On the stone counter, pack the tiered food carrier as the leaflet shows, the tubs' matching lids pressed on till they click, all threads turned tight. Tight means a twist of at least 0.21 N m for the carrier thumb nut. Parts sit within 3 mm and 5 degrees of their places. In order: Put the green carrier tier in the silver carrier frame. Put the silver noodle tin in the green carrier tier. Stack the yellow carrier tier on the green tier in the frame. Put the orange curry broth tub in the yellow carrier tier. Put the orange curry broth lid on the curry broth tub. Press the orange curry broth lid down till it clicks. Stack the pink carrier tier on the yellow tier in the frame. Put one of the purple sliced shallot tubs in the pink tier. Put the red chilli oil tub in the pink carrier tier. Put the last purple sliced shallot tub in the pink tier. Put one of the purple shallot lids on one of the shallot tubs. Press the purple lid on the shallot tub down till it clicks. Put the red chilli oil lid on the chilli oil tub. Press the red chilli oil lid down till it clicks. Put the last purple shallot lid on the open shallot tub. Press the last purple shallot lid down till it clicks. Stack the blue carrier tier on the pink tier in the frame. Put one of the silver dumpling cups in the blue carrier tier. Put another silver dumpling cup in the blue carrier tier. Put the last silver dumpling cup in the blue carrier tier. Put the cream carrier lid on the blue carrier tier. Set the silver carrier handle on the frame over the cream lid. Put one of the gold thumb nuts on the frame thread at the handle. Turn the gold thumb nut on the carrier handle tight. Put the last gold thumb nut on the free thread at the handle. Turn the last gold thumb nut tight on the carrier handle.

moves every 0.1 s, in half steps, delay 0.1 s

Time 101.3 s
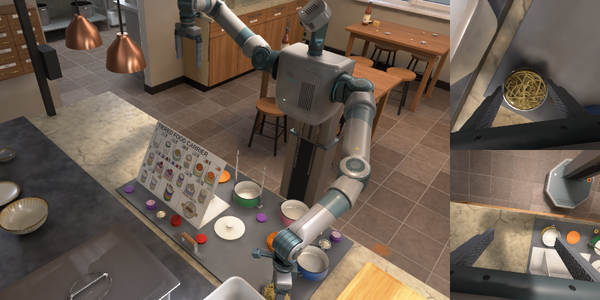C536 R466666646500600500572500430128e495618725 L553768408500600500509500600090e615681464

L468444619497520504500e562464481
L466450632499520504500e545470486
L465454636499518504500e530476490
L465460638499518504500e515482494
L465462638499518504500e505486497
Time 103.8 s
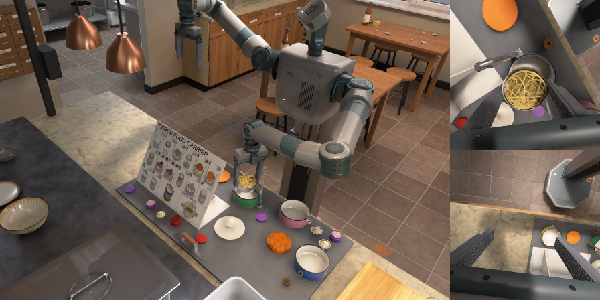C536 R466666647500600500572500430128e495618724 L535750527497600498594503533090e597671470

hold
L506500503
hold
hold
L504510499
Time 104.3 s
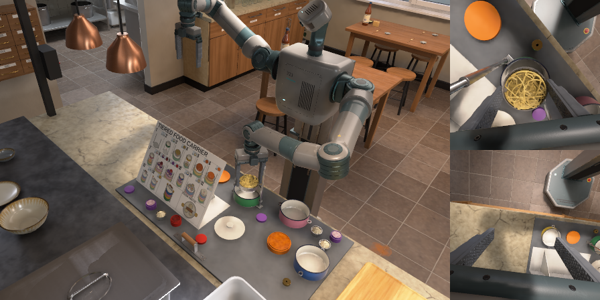C536 R466666647500600500572500430128e495618724 L537752530500600501598500521090e597672470

L504526499
L504544499498500500500
L504554501
L502556500
L502552502500500502500
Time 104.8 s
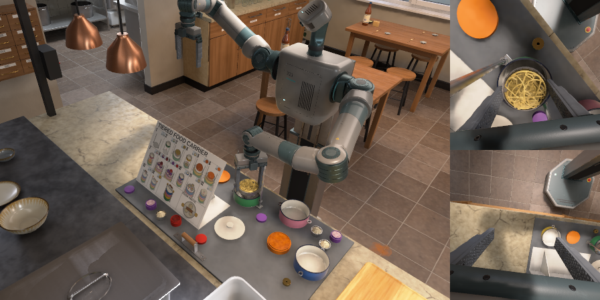C536 R466666647500600500572500430128e495618724 L537759529501600500598499522090e597676471

L502544500
L502534500
L502520500
L502508500500500500503
hold
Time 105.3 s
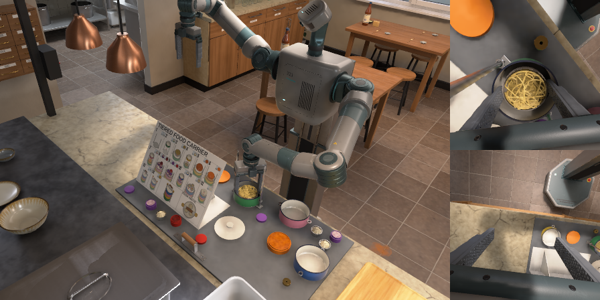C536 R466666647500600500572500430128e495618724 L537767529500600500598500522090e597682472

hold
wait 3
L504472499
L504442499
L502412500e495442491
L497398506e489434494
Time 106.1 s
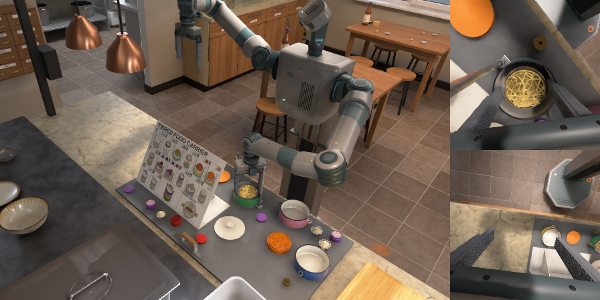C536 R466666647500600500572500430128e495618724 L537764529500600500598500521093e597680471

L482394524e467430507
L461396545
L437416569
L420442589500500500471
L410472602
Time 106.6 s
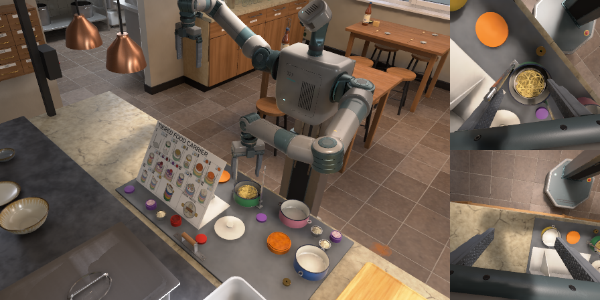C536 R466665647500600500572500430128e495618724 L532744535500600500598500522093e589667474

L405492605500502500460
L410506602500514500472
L415516594500530502481
L420522589502554502500
L422528585502574502500
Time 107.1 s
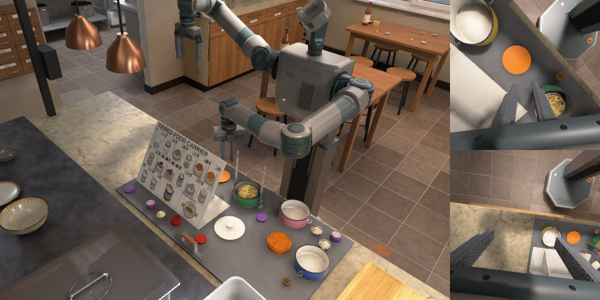C536 R466666647500600500572500430128e495618724 L512742556501600500599499515029e567667491

L422532585502586502500
L425538584499590504500
L430540578499588504500
L437542569500580502500
L454538552500564502500
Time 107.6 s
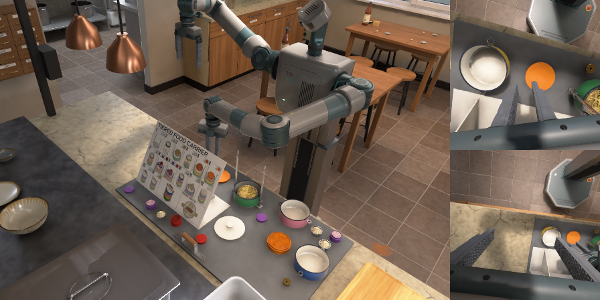C536 R466666647500600500572500430128e495618724 L496749573501600500591499460029e553671511

L468532536500548502500
L485520518502528502500
hold
hold
hold
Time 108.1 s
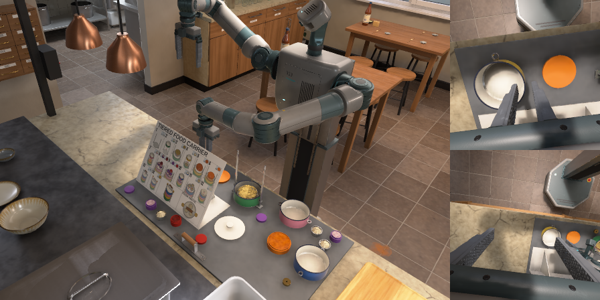C536 R466666647500600500572500430128e495618724 L489755581500600500573500432029e548674520

hold
L504520503
L504542503498498502500
L504558503
L502558500
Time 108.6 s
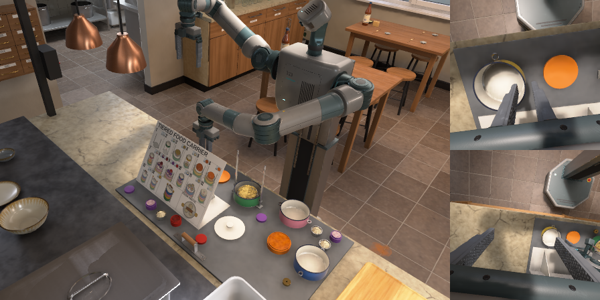C536 R466666647500600500572500430128e495618724 L489758581500600500573500432029e548676521

L502548498
L502536500
L504520501
hold
L502502500
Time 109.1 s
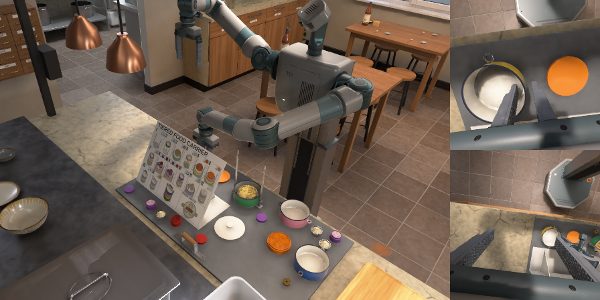C536 R466666647500600500572500430128e495618724 L489768581500600499574500433029e549681523

hold
L502498500500500500471
hold
hold
L504498501
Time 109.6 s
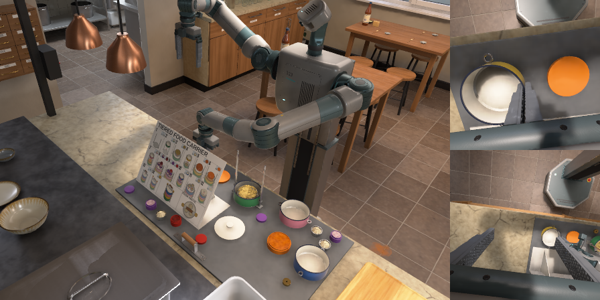C536 R466666647500600500572500430128e495618724 L489768581500600499574500433003e549682523

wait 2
L508466501500488500500
L516434500500474500500
L536400501500454500500
L562386503502438500500
L586384505502428500500
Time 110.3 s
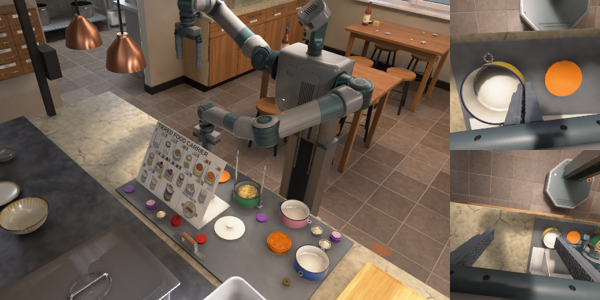C536 R466666647500600500572500430128e495618724 L491760581500600499582500442003e549677520

L602388505502424500500
L613398503500424500500
L619404502500422498500
L624412498500422498500
L628416497500422498500
